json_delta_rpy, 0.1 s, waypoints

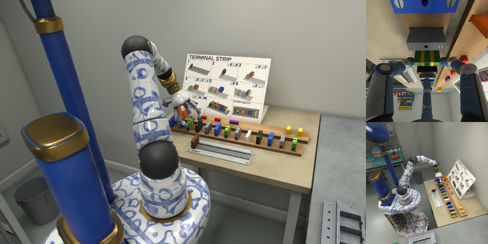R 447 271 59, 16 -44 -88, 96 -13 24, 58, tips 0 -36 147, 32 20 147, -32 18 147. Base. Camera -259 -495 675, 56 65 -51, 72 -68 -9

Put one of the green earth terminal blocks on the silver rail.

{"arm": {"position": {"x": 0.7, "y": -0.7, "z": -0.4}, "rotation": {"roll": 0.1, "pitch": 0.0, "yaw": 0.0}, "grip": 0.33, "thumb": {"thumb_x": 0.0, "thumb_y": 5.0, "thumb_z": -1.1}, "index": {"index_x": -5.2, "index_y": -4.2, "index_z": -1.5}, "middle": {"middle_x": 8.1, "middle_y": -4.4, "middle_z": 0.0}}, "base": {"forward": 0.8, "left": -0.4, "turn_left": 0.0}}
